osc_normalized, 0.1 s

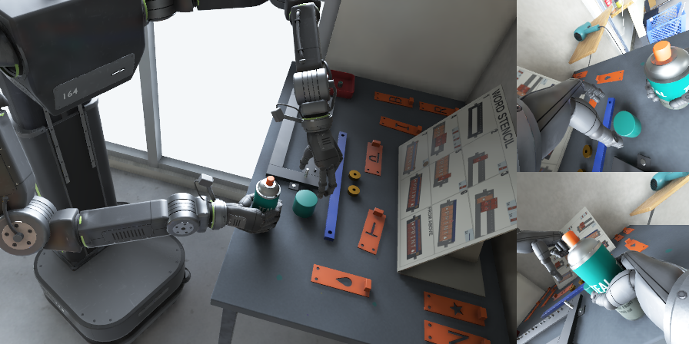R 520 131 62, 4 99 -15, 100 -4 0, 20, tips 14 22 103, 18 57 104, 4 53 105, -10 59 101, -23 68 91. L 570 208 111, -1 0 -100, -92 39 0, 74, tips 12 4 105, 20 -82 106, 5 -82 106, -9 -34 55, -18 -33 50. Base. Camera 797 -401 776, -36 59 -73, 77 62 12

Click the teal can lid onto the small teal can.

[0.000, 0.000, 0.000, 0.000, 0.000, 0.000, 0.87, 0.000, 0.000, 0.000, 0.000, 0.000, 0.000, 0.000, 0.000, 0.000, 0.000, 0.000, 0.000, 0.000, 0.000, 0.000, 0.004, 0.002, -0.051, 0.000, 0.000, 0.000, -0.83, 0.000, 0.000, 0.000, 0.000, 0.000, 0.000, 0.000, 0.000, 0.000, 0.000, 0.000, 0.000, 0.000, 0.000, 0.000, 0.000, 0.000, 0.000]
